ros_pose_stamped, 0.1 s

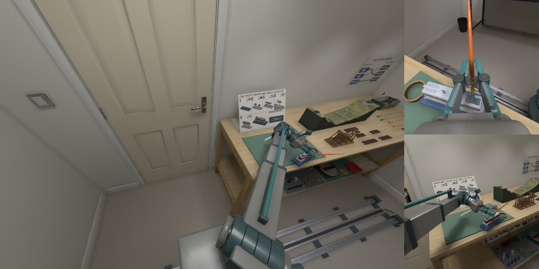R 345 -609 117, -83 -48 -29, -50 87 0, 6. Base. Camera 34 150 756, 69 -18 -70, -25 -97 0
pose: {position: {x: 0.3448, y: -0.6093, z: 0.1170}, orientation: {x: 0.207, y: -0.777, z: 0.156, w: 0.574}}
gripper: {position: 0.0062}
base: {forward: 0.0000, left: 0.0000, turn_left: 0.000}

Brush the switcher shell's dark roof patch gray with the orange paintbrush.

pose: {position: {x: 0.3424, y: -0.6025, z: 0.1170}, orientation: {x: 0.207, y: -0.777, z: 0.156, w: 0.574}}
gripper: {position: 0.0000}
